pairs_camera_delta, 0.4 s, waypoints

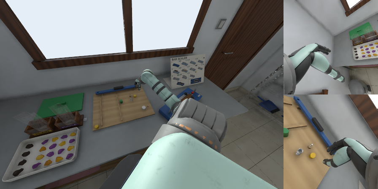R -32 -53 797, -4 70 71, -51 -63 58, 24, tips 13 21 105, 21 58 106, 6 58 105. L -496 140 -18, -4 69 72, 79 47 -40, 81, tips 13 10 103, 18 -89 104, 3 -90 105. Base. Head -52 44. Camera 1450, 4 -69 -72

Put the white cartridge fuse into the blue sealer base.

R: position x=-70 y=+15 z=+9 rotation rx=+0.8 ry=-7.3 rz=-7.4 grip=+1 thumb thumb_x=+0 thumb_y=-1 thumb_z=+0 index index_x=+0 index_y=+0 index_z=+0 middle middle_x=+0 middle_y=+0 middle_z=+0 | L: position x=+0 y=+0 z=+0 rotation rx=+0.0 ry=+0.1 rz=+0.0 | base forward=+0 left=+0 turn_left=+0.0
